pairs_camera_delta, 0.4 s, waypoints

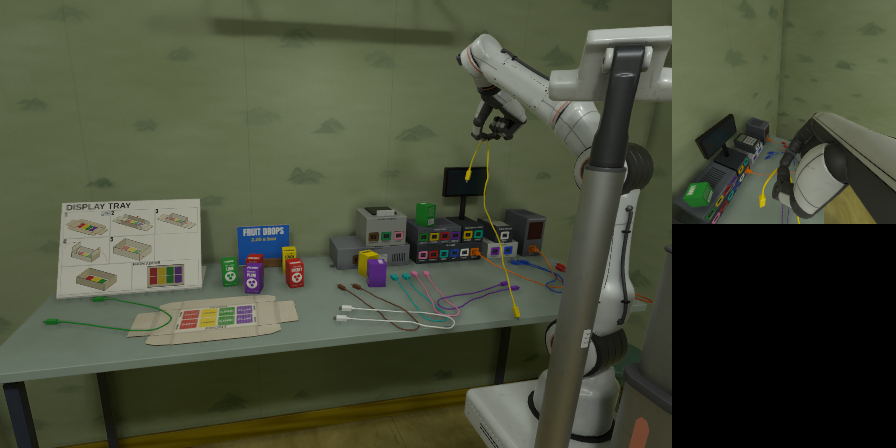R 446 -246 1217, -13 71 69, 97 -6 25, 0, tips 25 56 155, 26 74 157, 10 64 89, -14 61 79, -31 59 72. Base. Camera 1391, 1 -96 -27

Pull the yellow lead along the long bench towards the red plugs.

position x=-46 y=-43 z=-8 rotation rx=+4.1 ry=-2.5 rz=+0.8 thumb thumb_x=+0 thumb_y=+11 thumb_z=-6 index index_x=+2 index_y=-11 index_z=-7 middle middle_x=+0 middle_y=+0 middle_z=+0 ring ring_x=+0 ring_y=+0 ring_z=+0 little little_x=+1 little_y=+0 little_z=+0 | base forward=+0 left=+0 turn_left=+0.0
